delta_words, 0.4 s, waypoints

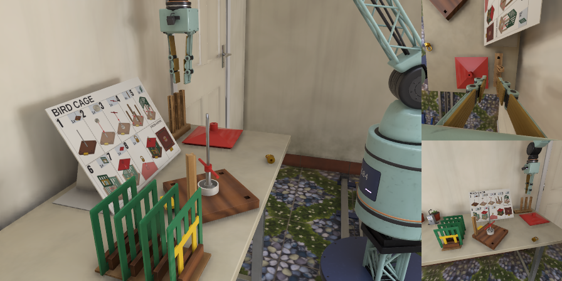R -113 233 1249, 0 100 -2, -90 1 43, 33. Base. Camera 475, 0 37 93, 100 1 0

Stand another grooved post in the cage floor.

R left 9 down 15 away 69 tipaway 1 ccw 5 B500500500
